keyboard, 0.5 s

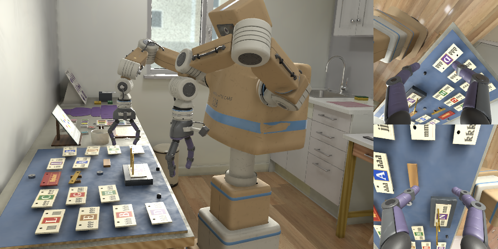R -247 413 1435, 0 100 0, 97 0 25, 68, tips 0 -43 146, 0 42 147. L -5 359 991, 0 100 0, -53 0 -85, 68, tips 0 43 146, 0 -42 147. Base. Camera 518, 1 22 97, 100 -3 0

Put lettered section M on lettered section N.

R> a53 f27 w105 q1 x1
